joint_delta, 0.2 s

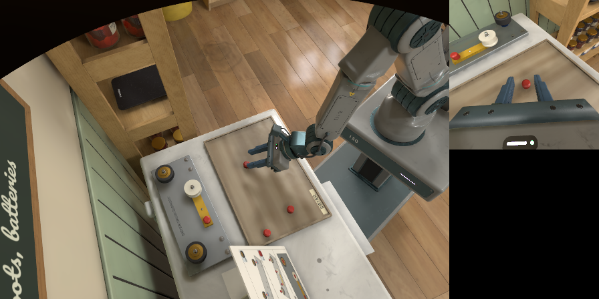R joints 16 29 -1 140 -143 43 -8, 483 -225 65, 53 -60 -60, -75 -66 0, 38. Torso joints 520. Base. Camera 799 107 919, -28 -42 -86, -75 66 -8

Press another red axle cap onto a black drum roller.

R513537503486475519521500 B500500500
